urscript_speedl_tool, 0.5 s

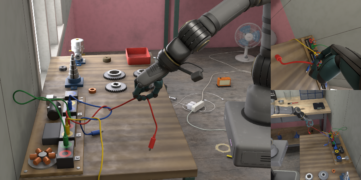R 23 474 942, -12 94 32, -95 -1 -32, 0, tips 15 32 90, 16 43 91, 6 38 53. Camera 645, 0 43 90, 100 0 0

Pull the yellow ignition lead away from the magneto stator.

speedl(in_tool([-0.040, -0.032, 0.028, 0.00, -0.01, -0.03]), a=5)
rq_move(255)
set_thumb([0.000, 0.000, 0.000])
set_index([0.000, 0.000, 0.000])
set_middle([0.000, 0.000, 0.000])
